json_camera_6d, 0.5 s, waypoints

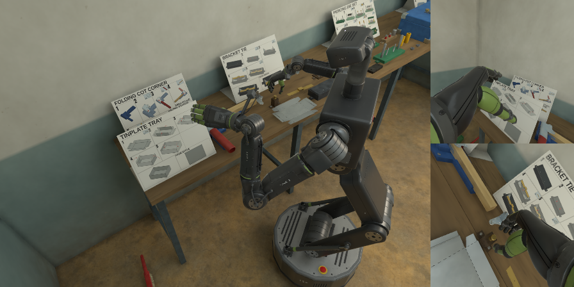R 356 -307 1787, 9 70 71, -89 -26 38, 36, tips 15 21 125, 21 72 125, 4 73 125, -13 73 122, -28 75 109. L -23 -122 1157, -25 -14 96, 94 20 28, 96, tips 15 12 123, 21 -106 124, 4 -106 125, -13 -107 122, -28 -104 102. Base. Camera 1172, -9 -71 -70
{"right": {"position": [0.356, -0.307, 1.787], "rotation": [-0.455, 0.661, -0.597, -0.886, -0.265, 0.382], "gripper": 0.036, "thumb": [0.015, 0.021, 0.125], "index": [0.021, 0.072, 0.125], "middle": [0.004, 0.073, 0.125], "ring": [-0.013, 0.073, 0.122], "little": [-0.028, 0.075, 0.109]}, "left": {"position": [-0.023, -0.122, 1.157], "rotation": [0.234, -0.969, -0.078, 0.939, 0.205, 0.278], "gripper": 0.096, "thumb": [0.015, 0.012, 0.123], "index": [0.021, -0.106, 0.124], "middle": [0.004, -0.106, 0.125], "ring": [-0.013, -0.107, 0.122], "little": [-0.028, -0.104, 0.102]}, "base": [0.000, 0.000, 0.000]}

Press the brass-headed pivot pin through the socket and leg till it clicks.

{"right": {"position": [0.355, -0.298, 1.793], "rotation": [-0.454, 0.666, -0.592, -0.886, -0.265, 0.381], "gripper": 0.036, "thumb": [0.015, 0.022, 0.124], "index": [0.021, 0.072, 0.125], "middle": [0.004, 0.072, 0.125], "ring": [-0.013, 0.073, 0.122], "little": [-0.028, 0.075, 0.109]}, "left": {"position": [-0.022, -0.122, 1.157], "rotation": [0.235, -0.969, -0.078, 0.938, 0.205, 0.279], "gripper": 0.096, "thumb": [0.015, 0.012, 0.123], "index": [0.021, -0.106, 0.124], "middle": [0.004, -0.106, 0.125], "ring": [-0.013, -0.107, 0.122], "little": [-0.028, -0.104, 0.102]}, "base": [0.000, 0.000, 0.000]}
